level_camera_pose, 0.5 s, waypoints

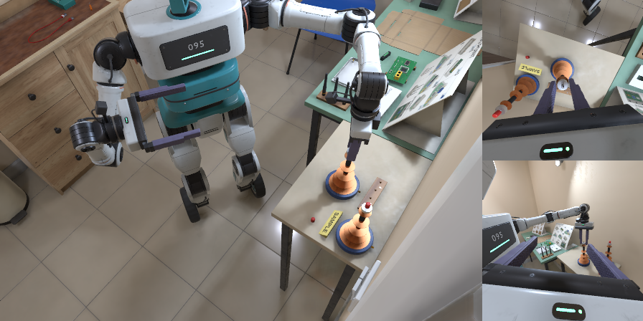R -190 678 641, 94 7 33, 30 24 -92, 128. L 253 874 630, 0 100 1, 22 -1 98, 34. Base. Camera 1074, -6 82 57, 100 8 0
R453670410594507533530524408128 L563719407500600501522499598034 B500500500

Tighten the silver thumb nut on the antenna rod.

R452670410594507533530524408128 L563719407500600501424499565034
